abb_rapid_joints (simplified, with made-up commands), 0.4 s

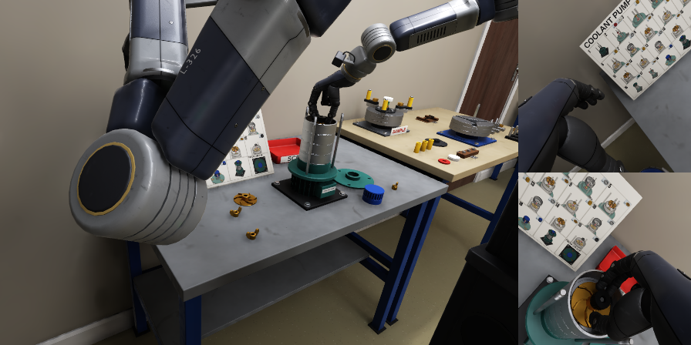R joints 41 89 -115 100 48 -44 67, 519 -130 242, -1 0 -100, 96 26 -1, 29, tips 15 25 124, 24 69 126, 6 69 125, -10 41 65, -22 39 59. L joints 92 41 -67 127 47 -94 8, 383 329 336, 0 0 -100, -100 0 0, 96, tips 15 12 123, 21 -106 124, 4 -106 125, -13 -107 122, -28 -104 102. Torso joints 708. Base. Camera -222 424 491, 80 -40 -43, -41 -91 8
T_ROB_R: MoveAbsJ [41.5,89.2,-114.8,100.0,47.7,-44.0,66.6], v10, fine, tool0;
T_ROB_R: g_MoveTo 28.7;
T_ROB_R: Set_thumb [15.0,25.1,124.4];
T_ROB_R: Set_index [23.6,69.0,125.6];
T_ROB_R: Set_middle [6.5,68.6,125.3];
T_ROB_R: Set_ring [-10.0,40.6,65.4];
T_ROB_R: Set_little [-21.6,39.0,59.4];
T_ROB_L: MoveAbsJ [92.0,41.0,-67.1,127.2,47.3,-94.4,7.9], v10, fine, tool0;
T_ROB_L: g_MoveTo 96.0;
T_ROB_L: Set_thumb [15.0,12.0,123.1];
T_ROB_L: Set_index [21.1,-105.7,124.2];
T_ROB_L: Set_middle [4.0,-106.2,125.3];
T_ROB_L: Set_ring [-12.6,-106.9,121.5];
T_ROB_L: Set_little [-28.2,-104.4,102.2];
Set_torso [707.6];
Set_base [0.0,0.0,0.0];

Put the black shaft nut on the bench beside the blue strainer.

T_ROB_R: MoveAbsJ [26.7,80.1,-105.8,94.4,42.6,-86.3,109.9], v150, fine, tool0;
T_ROB_R: g_MoveTo 28.4;
T_ROB_R: Set_thumb [14.8,25.0,124.3];
T_ROB_R: Set_index [23.5,68.8,125.7];
T_ROB_R: Set_ring [-10.0,40.6,65.5];
T_ROB_R: Set_little [-21.4,39.0,59.5];
T_ROB_L: MoveAbsJ [92.1,40.8,-67.4,127.2,47.1,-94.2,7.7], v10, fine, tool0;
Set_torso [709.0];
Set_base [0.1,-0.1,0.0];
